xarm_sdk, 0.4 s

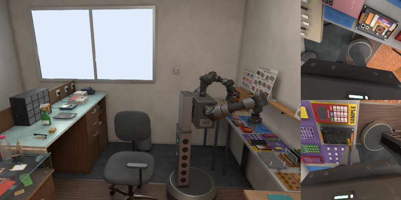R 444 -272 987, -1 1 -100, -99 -14 0, 6. L 472 296 1013, 0 0 -100, 0 -100 0, 22. Base. Camera -556 -1824 1754, 5 96 -29, 100 -5 0
right.set_servo_cartesian([443.5, -272.2, 987.3, 179.8, 0.5, -82.0])
right.set_gripper_position(45)
left.set_servo_cartesian([471.8, 296.5, 1012.6, -180.0, 0.0, 0.0])
left.set_gripper_position(169)
base.move(0.0, 0.0, 0.0)

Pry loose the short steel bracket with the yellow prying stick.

right.set_servo_cartesian([444.4, -270.6, 987.3, 179.7, 0.4, -82.0])
right.set_gripper_position(3)
left.set_servo_cartesian([471.6, 298.8, 1012.5, -180.1, -0.1, 0.0])
base.move(-13.0, 0.7, -6.7)
